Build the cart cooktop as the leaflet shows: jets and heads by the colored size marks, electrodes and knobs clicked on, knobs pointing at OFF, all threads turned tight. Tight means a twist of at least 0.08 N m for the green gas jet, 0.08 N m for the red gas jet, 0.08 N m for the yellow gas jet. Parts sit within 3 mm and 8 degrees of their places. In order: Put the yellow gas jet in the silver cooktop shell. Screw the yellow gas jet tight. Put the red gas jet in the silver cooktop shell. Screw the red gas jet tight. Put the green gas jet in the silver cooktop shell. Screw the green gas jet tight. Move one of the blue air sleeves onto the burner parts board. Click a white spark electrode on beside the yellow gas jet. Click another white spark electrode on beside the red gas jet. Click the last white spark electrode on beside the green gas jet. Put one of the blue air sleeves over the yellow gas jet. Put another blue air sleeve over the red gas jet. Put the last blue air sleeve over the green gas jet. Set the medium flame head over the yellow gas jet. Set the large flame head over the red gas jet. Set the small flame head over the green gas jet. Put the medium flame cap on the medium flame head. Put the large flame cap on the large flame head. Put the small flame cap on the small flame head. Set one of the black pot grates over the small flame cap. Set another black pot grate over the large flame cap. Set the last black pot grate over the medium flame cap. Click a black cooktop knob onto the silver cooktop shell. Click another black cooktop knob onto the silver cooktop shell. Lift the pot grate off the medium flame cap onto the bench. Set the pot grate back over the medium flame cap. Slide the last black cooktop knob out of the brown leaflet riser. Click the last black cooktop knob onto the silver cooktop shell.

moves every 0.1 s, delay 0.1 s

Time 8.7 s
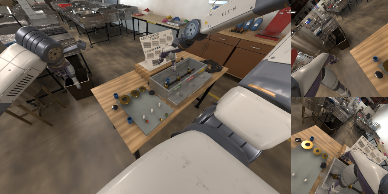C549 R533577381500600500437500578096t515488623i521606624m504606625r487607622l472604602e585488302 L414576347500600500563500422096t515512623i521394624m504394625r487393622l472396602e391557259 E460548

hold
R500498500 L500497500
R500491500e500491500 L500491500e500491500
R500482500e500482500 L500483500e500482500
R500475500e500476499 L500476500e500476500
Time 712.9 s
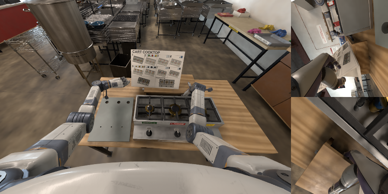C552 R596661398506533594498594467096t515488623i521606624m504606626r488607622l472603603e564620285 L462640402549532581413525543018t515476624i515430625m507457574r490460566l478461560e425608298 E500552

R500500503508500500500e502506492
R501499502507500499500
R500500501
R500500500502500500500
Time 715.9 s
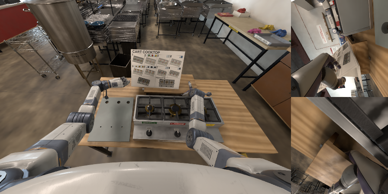C552 R596660401505511599500599489096t515488623i521606624m504606626r488607622l472603603e564623280 L462639402549532581413525543018t515476624i515430625m507457574r490460566l478461560e425608298 E500552

R505500499
R505500499499500500500
R505500500
R504499500499500500500
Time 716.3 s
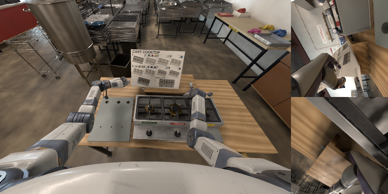C552 R599660401505512599500599489096t515488623i521606624m504606626r488607622l472603603e565623280 L462639402549532581413525543018t515476624i515430625m507457574r490460566l478461560e425608298 E500552

R504500499
R504500499499500500500
R505500499
R504500500499500500500
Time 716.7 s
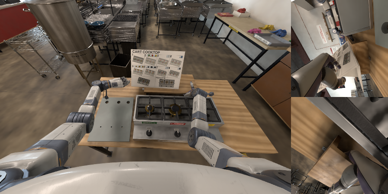C552 R600660400505513599500599487096t515488623i521606624m504606626r488607622l472603603e566623281 L462639402549532581413525543018t515476624i515430625m507457574r490460566l478461560e425608298 E500552

R504500500499500500500
R505500500499500500500
hold
hold
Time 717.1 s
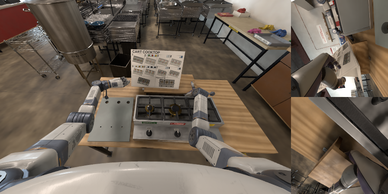C552 R602661400505514599499599486096t515488623i521606624m504606626r488607622l472603603e567622281 L462639402549532581413525543018t515476624i515430625m507457574r490460566l478461560e425608298 E500552

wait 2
R500500500501500500500
R499500501502500500500
R499501502503500500500
R500501502503500500500
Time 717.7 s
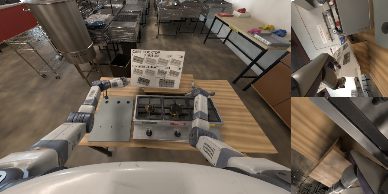C552 R602660400505513599500599487096t515488623i521606624m504606626r488607622l472603603e567622281 L462639402549532581413525543018t515476624i515430625m507457574r490460566l478461560e425608298 E500552

hold
hold
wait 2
R500501500
hold
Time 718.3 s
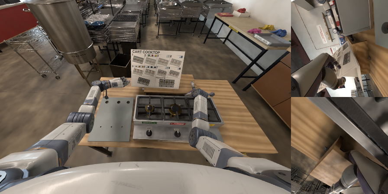C552 R602660401505510599500600490096t515488623i521606624m504606626r488607622l472603603e567622281 L462639402549532581413525543018t515476624i515430625m507457574r490460566l478461560e425608298 E500552

R500502500
hold
R500501500
R500501500
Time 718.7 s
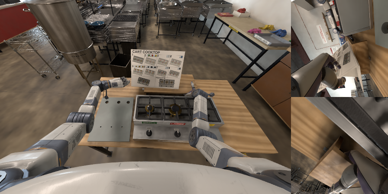C552 R602661401505510599500600490096t515488623i521606624m504606626r488607622l472603603e567622281 L462639402549532581413525543018t515476624i515430625m507457574r490460566l478461560e425608298 E500552

hold
R500502500
hold
R500500500
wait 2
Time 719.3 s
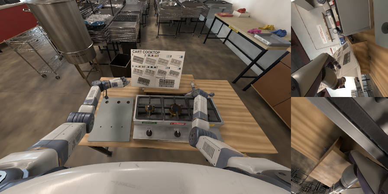C552 R602661401505510599500599490096t515488623i521605624m504606626r488607622l472603603e567622281 L462639402549532581413525543018t515476624i515430625m507457574r490460566l478461560e425608298 E500552

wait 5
R500501500
hold
hold
R500501500500500500500
R500501500498500500500
R500500499497500500500i500502499
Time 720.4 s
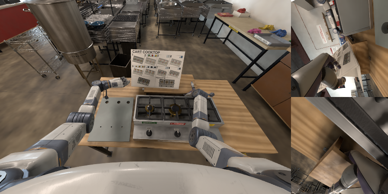C552 R602661401505510599500599490096t515488623i521605625m504606626r488607622l472603603e567622281 L462639402549532581413525543018t515476624i515430625m507457574r490460566l478461560e425608298 E500552

R501500499497500500500
R501500498497500500500
hold
R500500498498500500500i500505498
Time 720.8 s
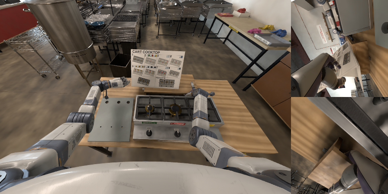C552 R602662400505514599499599486096t515488623i521603625m504606626r488607622l472603603e567622282 L462639402549532581413525543018t515476624i515430625m507457574r490460566l478461560e425608298 E500552

R499501498497500500500i500504499
R499501498497500500500
R500501499497500500500
R500502499497500501500i500504499
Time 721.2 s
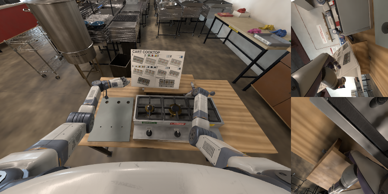C552 R602662399505518598499598482096t515488623i521603625m504606626r488607622l472603603e567622282 L462639402549532581413525543018t515476624i515430625m507457574r490460566l478461560e425608298 E500552

R500501498496500501500i500505498
R500502498496500500500
R500502498496500500500i501507498
R500501498497500500500i501508497
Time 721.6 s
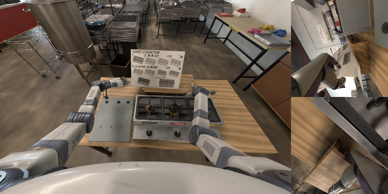C552 R602662399505523597499597477096t515488623i521602626m504606626r488607622l472603603e567621283 L462639402549532581413525543018t515476624i515430625m507457574r490460566l478461560e425608298 E500552

R500501498497500500500i501509497
R500501499496500500500i500509497
R500501499496500501500i500509497
R500502499497500501500i500510496
